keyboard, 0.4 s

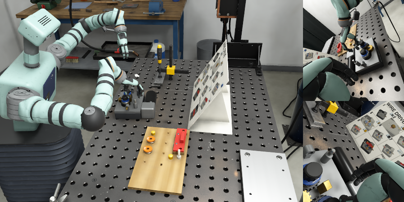R -124 717 1124, 0 100 0, 97 0 25, 32, tips 14 21 104, 18 66 105, 4 66 105. L -180 622 1382, 0 100 -1, -37 0 93, 35, tips 13 -16 104, 18 -63 105, 3 -63 105. Camera 814, -3 55 83, 100 5 0

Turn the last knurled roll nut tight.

R> a24 w5 z8 thumb -2 -6 0 L> a1 s1
